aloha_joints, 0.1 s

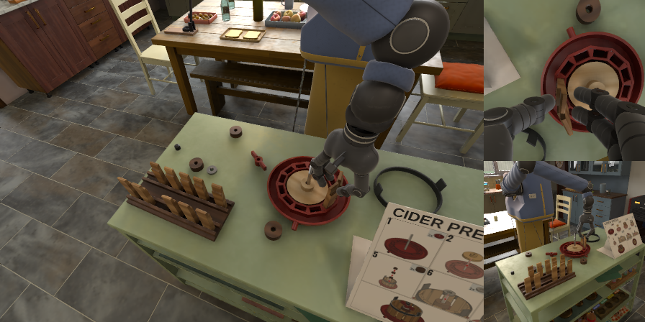R joints 113 6 -118 92 -67 23 -70, 761 91 141, -3 -5 -100, -43 -90 6, 24, tips 0 -24 176, 15 22 178, -15 22 178. Torso joints 669. Camera 1145 64 652, -55 -34 -77, -43 90 -9
[1.974, 0.098, -2.068, 1.605, -1.162, 0.410, -1.223, 0.16, 0.000, -0.024, 0.176, 0.015, 0.022, 0.178, -0.015, 0.022, 0.178, 0.669]

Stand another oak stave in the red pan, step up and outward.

[2.021, 0.123, -2.057, 1.616, -1.184, 0.453, -1.209, 0.23, 0.000, -0.029, 0.176, 0.015, 0.028, 0.178, -0.015, 0.029, 0.178, 0.670]
